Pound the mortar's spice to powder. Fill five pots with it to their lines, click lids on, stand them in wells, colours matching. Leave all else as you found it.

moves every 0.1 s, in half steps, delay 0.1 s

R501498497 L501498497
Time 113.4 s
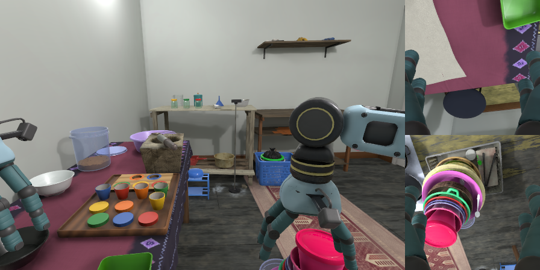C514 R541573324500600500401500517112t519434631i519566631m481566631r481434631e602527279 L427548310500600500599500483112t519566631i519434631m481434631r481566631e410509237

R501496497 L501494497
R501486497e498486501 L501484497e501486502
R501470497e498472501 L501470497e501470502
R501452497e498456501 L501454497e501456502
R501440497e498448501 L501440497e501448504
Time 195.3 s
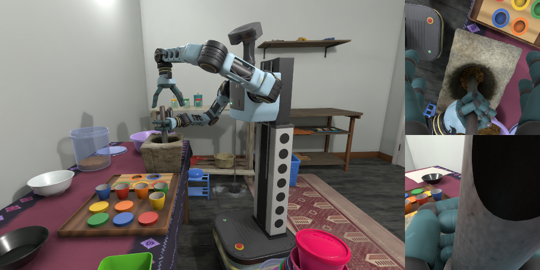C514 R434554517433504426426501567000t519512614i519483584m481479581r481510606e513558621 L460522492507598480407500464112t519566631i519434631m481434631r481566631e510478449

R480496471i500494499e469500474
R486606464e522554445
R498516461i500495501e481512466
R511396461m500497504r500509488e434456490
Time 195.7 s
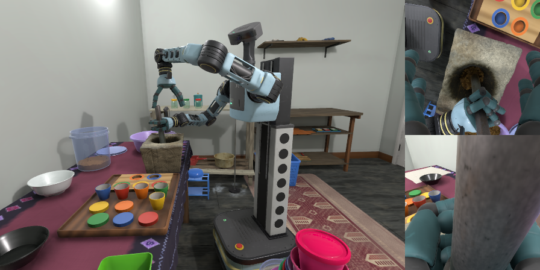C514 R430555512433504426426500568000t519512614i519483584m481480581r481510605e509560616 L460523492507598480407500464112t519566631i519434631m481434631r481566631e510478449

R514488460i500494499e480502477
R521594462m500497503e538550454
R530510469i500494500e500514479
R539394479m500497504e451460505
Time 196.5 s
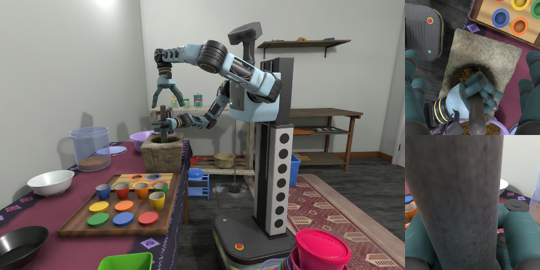C514 R439555503432505426426500568000t519512614i519483584m481480581r481510604e512563611 L460522492507598480407500464112t519566631i519434631m481434631r481566631e510478449

R536486522m500498505e512490532
R538598526m500497504e572530515
R525510532i500496501e518488536
R520392538m500497503e451432556
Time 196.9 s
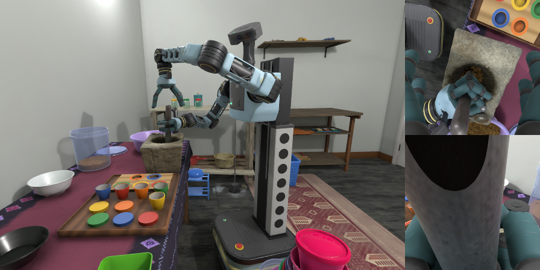C514 R444555507432504426426500568000t519512614i519483584m481480581r481510605e516563615 L460522492507598480407500464112t519566631i519434631m481434631r481566631e510478449

R505480541e498470545
R502606539m500496503e566522515
R494540533m500496502e519490527
R488384529e429414548
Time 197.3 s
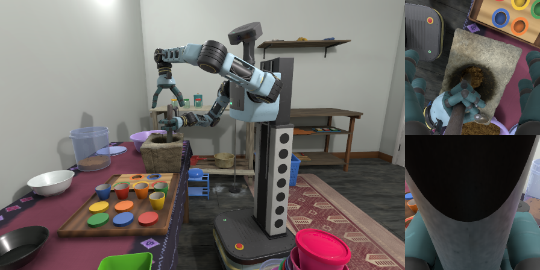C514 R444555513433503426426500567000t519512614i519483584m481479582r481510606e518561620 L460522492507598480407500464112t519566631i519434631m481434631r481566631e510478449

R478444530m500496502r500509488e450442541
R473594526m500496502r500509488e533524491
R476594516e530530488
R476432504e447454513
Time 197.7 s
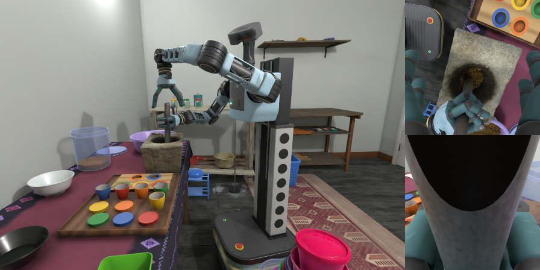C514 R438555517433502426426500567000t519512614i519483584m481479582r481509607e517560622 L460522492507598480407500464112t519566631i519434631m481434631r481566631e510478449

R476396497m500496502r500509488e416424525
R463528491i500495500e479502481
R472610484i500495501r500509488e516542459
R481494475i500496501e465490482
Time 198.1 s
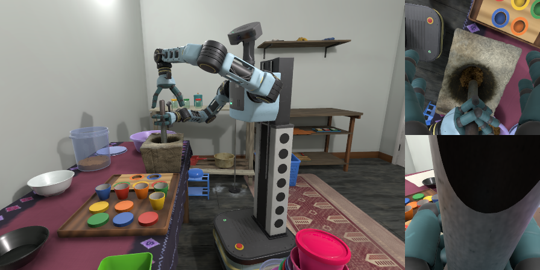C514 R433553516433503426426500567000t519512614i519483584m481479581r481509606e512558620 L459523492508598480407500464112t519566631i519434631m481434631r481566631e510478449

R492384469m500497503e418438499
R493446466i500494499e455480485
R496602468m500497504e530552448
R505628469i500494500r500509488e544566448
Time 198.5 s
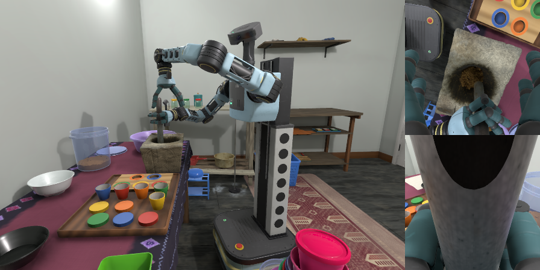C514 R430549511432504426426500568000t519512614i519483584m481479581r481510606e507557617 L459523492508598480407500464112t519566631i519434631m481434631r481566631e510478449

R513454469i500495501m500498504e467488483
R525386467i500494499m500498505e437454501
R529514466m500499505r500509488e509520476
R537594471m500499506e550550467
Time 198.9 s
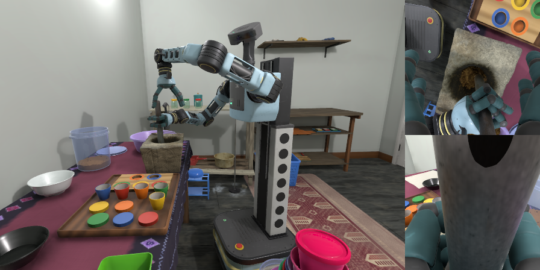C514 R432547506432504426426500568000t519512614i519483584m481480581r481510605e505558613 L459523492508598480407500464112t519566631i519434631m481434631r481566631e510478449

R543472482i500495501e492498496
R546402494i500494499m500498505e462462519
R542520499m500498505r500508488e531514505
R546598506e570538503
